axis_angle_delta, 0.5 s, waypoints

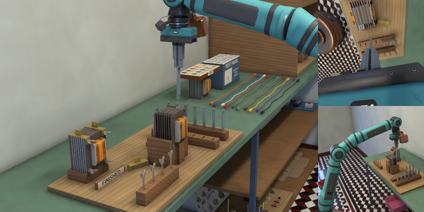R 811 70 325, 0 2 -100, 99 15 1, 3. Base. Camera -61 1214 653, 61 -73 -31, -77 -64 -3

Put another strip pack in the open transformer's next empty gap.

position: -1.7 3.8 -0.9; rotation: 0.89 0.46 0.03 1.3; gripper: 0.0
base: 0.1 0.0 0.0
